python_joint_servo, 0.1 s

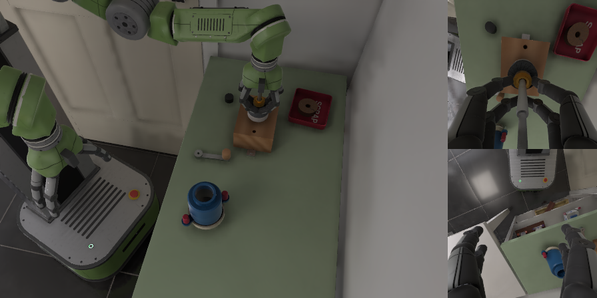R joints -17 -45 85 78 105 165 32, 374 -108 236, 0 0 -100, 0 100 0, 126, tips 18 -74 147, 18 74 147, -18 74 147, -18 -74 147. L joints 15 11 42 49 134 128 -36, 559 328 138, 0 0 -100, 90 43 0, 25, tips 18 20 147, 18 -21 146, -18 -7 142, -18 7 142. Torso joints 762. Base. Camera 824 -255 918, -29 45 -84, 85 53 0
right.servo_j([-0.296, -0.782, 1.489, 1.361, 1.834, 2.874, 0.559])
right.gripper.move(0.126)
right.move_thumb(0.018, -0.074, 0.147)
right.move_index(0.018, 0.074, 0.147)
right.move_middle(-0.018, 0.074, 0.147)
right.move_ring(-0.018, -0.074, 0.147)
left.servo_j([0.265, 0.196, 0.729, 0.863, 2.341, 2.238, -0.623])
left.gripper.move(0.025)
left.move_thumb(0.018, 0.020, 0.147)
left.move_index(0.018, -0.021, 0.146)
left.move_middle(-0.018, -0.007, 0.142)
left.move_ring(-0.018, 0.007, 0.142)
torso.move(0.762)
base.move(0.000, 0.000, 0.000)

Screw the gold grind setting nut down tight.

right.servo_j([-0.297, -0.783, 1.488, 1.363, 1.833, 2.874, 0.560])
left.servo_j([0.268, 0.124, 0.827, 0.828, 2.348, 2.226, -1.142])
left.gripper.move(0.010)
left.move_thumb(0.018, 0.010, 0.143)
left.move_index(0.018, -0.006, 0.141)
left.move_middle(-0.018, -0.006, 0.141)
left.move_ring(-0.018, 0.005, 0.142)
